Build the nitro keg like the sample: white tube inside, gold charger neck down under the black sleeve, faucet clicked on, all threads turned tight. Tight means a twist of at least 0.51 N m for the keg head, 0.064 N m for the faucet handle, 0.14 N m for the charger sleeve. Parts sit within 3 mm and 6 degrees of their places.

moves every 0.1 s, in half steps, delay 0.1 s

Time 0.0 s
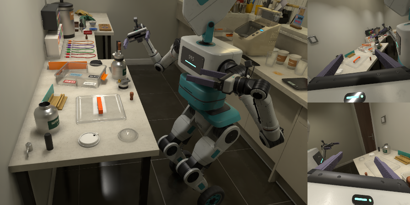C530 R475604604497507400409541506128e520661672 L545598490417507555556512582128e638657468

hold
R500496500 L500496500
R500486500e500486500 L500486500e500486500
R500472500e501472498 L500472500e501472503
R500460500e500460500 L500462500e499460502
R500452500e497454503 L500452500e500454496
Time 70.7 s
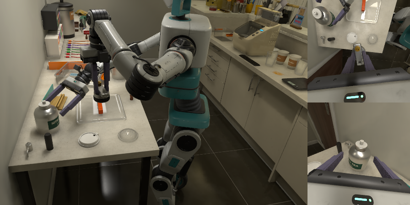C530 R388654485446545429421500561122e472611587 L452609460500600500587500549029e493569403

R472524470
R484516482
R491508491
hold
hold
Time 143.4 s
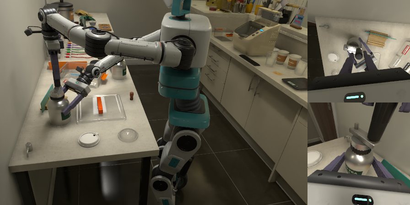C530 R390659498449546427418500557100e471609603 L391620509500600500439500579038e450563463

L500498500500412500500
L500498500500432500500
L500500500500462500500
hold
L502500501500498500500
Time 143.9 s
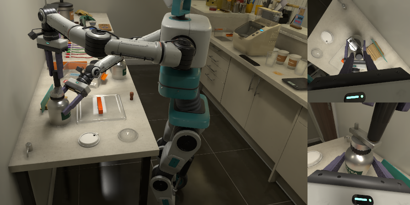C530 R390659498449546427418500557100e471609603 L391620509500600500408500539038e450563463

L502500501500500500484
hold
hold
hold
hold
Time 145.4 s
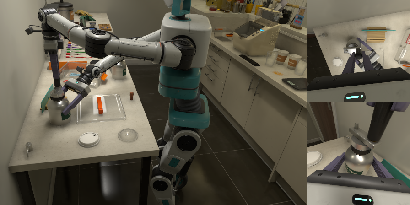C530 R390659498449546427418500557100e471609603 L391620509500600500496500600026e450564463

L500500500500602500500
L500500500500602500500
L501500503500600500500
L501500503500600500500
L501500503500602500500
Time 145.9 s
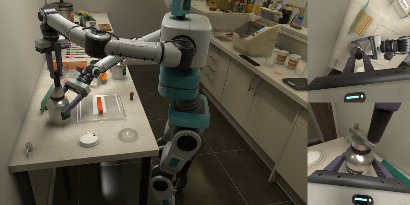C530 R390659498449545427418500557100e472609603 L391620509500600499579501561026e450564463

L500500500503602499500
L500500500503600499500
L501500503501600498500
L503500503500602500500
L503500503501602498500
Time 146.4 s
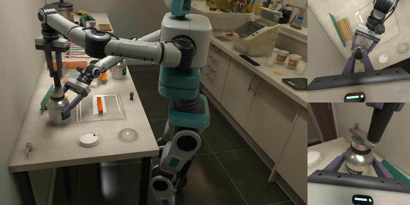C530 R390658498449545427418500557100e472609603 L391620509499600499596500471026e450564463

L502500501501600498500
L502500501501600498500
L502500501501602498500
L502500501501602498500
L504500502501600498500
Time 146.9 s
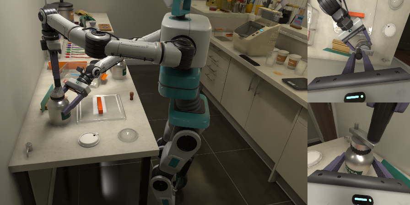C530 R390659498449545427418500557100e472609603 L391620509499600500532500405026e450564463

L504500502501598498500
L504500502501586498500
L502500501501568498500
L504500502501540498500
hold
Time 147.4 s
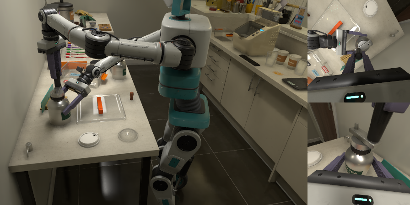C530 R390659498449545427418500557100e472609603 L391620509499600500464500407026e450564463

hold
hold
L503500499501500498512
hold
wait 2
R500500500
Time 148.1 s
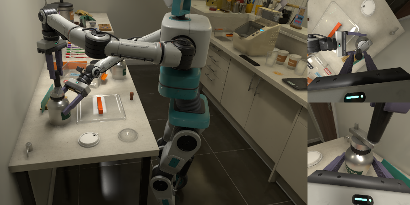C530 R390659498449546427418500557100e471609603 L391620509499600500463500407038e450564463

L500500500
L500500500500484500500
L500500500500458500500
L500500500500432500500
L500500500500412500500
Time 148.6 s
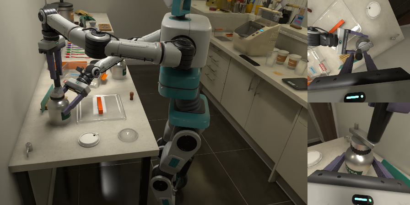C530 R390659498449546427418500557100e471609603 L391620509500600500492500400038e450564463

L500500500501402498500
L500500500501400498500
L500500500500398500500
L500500500500398500500
L500500500500400500500
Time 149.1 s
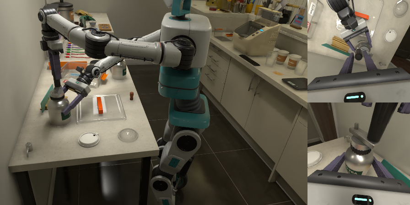C530 R390659498449546427418500557100e471609603 L391620509500600500576500435038e450564463

L500500500500400500500
L500500500500398500500
L500500500500398500500
L500500500500398500500
L500500500500398500500
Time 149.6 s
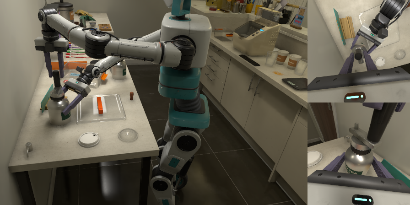C530 R390659498449546427418500557100e471609603 L391620509500600500597500524038e450564463

L500500500500400500500
L500500500500400500500
L502500501500398500500
L502500501500398500500
L500500500500398500500
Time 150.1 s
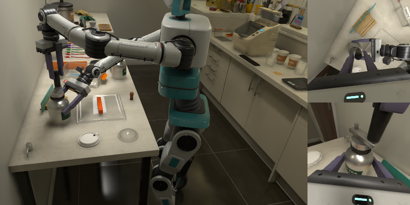C530 R390659498449546427418500557100e471609603 L392620509500600500536500593038e450564463

L498500499500398500500
L500500500500400500500
L500500500500400500500
L500500500500398500500
L500500500500398500500e500494500
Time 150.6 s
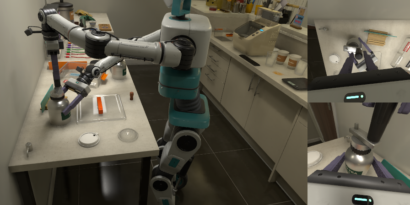C530 R390659498449546427418500557100e471609603 L391620509500600500444500583038e450564463

L502500501500408500500
L500498500500422500500
L500500500500446500500
L500500500500474500500
hold
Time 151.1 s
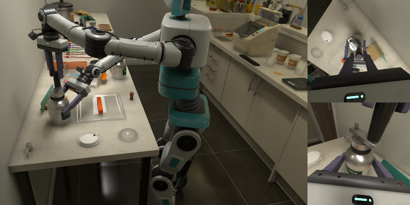C530 R390659498449546427418500557100e471609603 L391620509500600500407500536038e450564463

hold
L500500500500502500484
hold
L500500500500500500500
hold
hold
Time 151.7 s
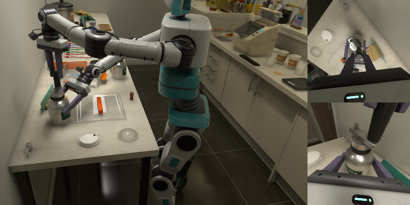C530 R390659498449545427418500557100e471609603 L391620509500600500407500536026e450564463

hold
L502500501500516500495
L500500500500542500500
L500500500500568500500
L501500498500586500500
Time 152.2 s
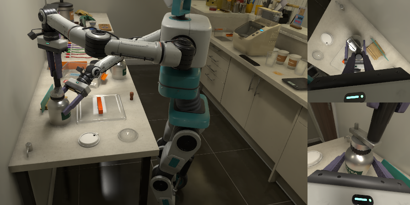C530 R390659498449546427418500557100e471609603 L391620509500600500417500555026e450564463

L502500501500598500500
L500500500500602500500
L500500500500602500500
L500500500500600500500
L502500501500602500500
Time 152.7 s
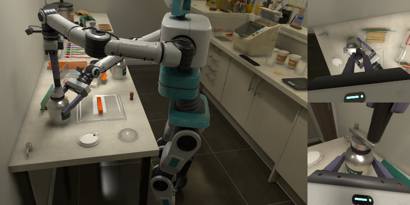C530 R390659498449546427418500557100e471609603 L391621509500600500494500600026e450564463

L502500501500602500500
L500500500500602500500
L500500500501602498500
L500500500501602498500
L502500501500602500500
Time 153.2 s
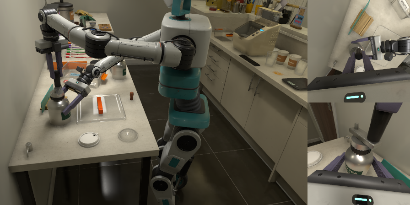C530 R390659498449546427418500557100e471609603 L391621509500600500578500562026e450564463

L502500501500602500500
L501500503501602498500
L501500503501602498500
L502500501501602498500
L502500501501602498500
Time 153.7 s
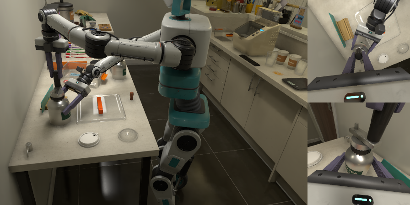C530 R390659498449545427418500557100e472609603 L391621509500600500596500471026e450564463

L502500501501602498500
L504500502501602498500
L504500502501602498500
L504500502501602498500
L502500501501600498500
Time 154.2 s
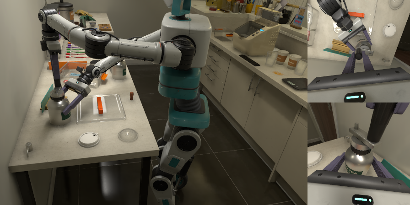C530 R390659498449545427418500557100e472609603 L391621509499600500531500405026e450565463

L502500501501592498500
L502500501501580498500
L504500502501556498500
L504500500500526500500
hold
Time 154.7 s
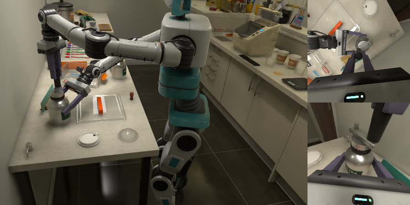C530 R390659498449545427418500557100e472609603 L391621509499600500463500407026e450565463

L502500501
hold
hold
L502500501501498498512
hold
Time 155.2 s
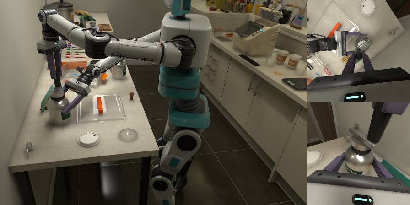C530 R390659498449545427418500557100e472609603 L391621509499600500462500407026e450565463

hold
hold
hold
hold
L501500498500484500500
